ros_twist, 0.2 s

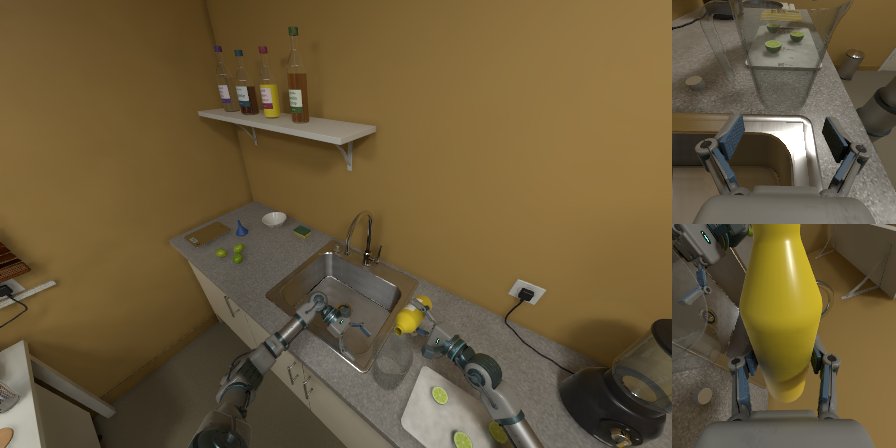R 561 42 1121, 46 88 -9, 32 -7 95, 58. L 462 156 959, -15 -92 -37, -99 16 0, 96. Base. Camera 72 44 1754, 72 40 -57, 48 -88 0

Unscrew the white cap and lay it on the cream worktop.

right_twist: {linear: {x: 0.000, y: -0.001, z: -0.002}, angular: {x: 0.00, y: 0.00, z: 0.00}}
right_gripper: {position: 0.044}
left_twist: {linear: {x: 0.000, y: 0.000, z: 0.000}, angular: {x: 0.00, y: 0.00, z: 0.00}}
left_gripper: {position: 0.096}
cmd_vel: {linear: {x: 0.000, y: 0.000}, angular: {z: 0.00}}
